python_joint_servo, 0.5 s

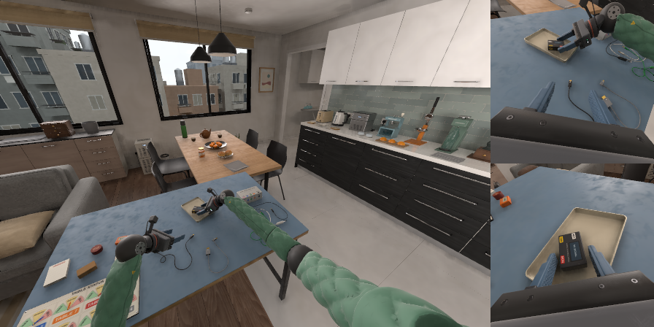R joints 42 14 -38 66 -105 54 -52, 986 2 21, 34 75 -56, 91 -41 0, 60. L joints 9 12 -10 118 -143 72 -21, 747 120 114, 62 -54 -57, -66 -75 0, 65. Torso joints 754. Camera 151 -27 744, 85 -27 -45, -30 -95 0
right.servo_j([0.738, 0.252, -0.657, 1.147, -1.839, 0.938, -0.909])
right.gripper.move(0.060)
left.servo_j([0.163, 0.212, -0.169, 2.058, -2.500, 1.257, -0.361])
left.gripper.move(0.065)
torso.move(0.754)

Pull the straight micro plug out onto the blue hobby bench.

right.servo_j([0.751, 0.308, -0.658, 1.258, -1.848, 0.980, -0.816])
right.gripper.move(0.080)
left.servo_j([0.163, 0.212, -0.169, 2.059, -2.500, 1.257, -0.361])
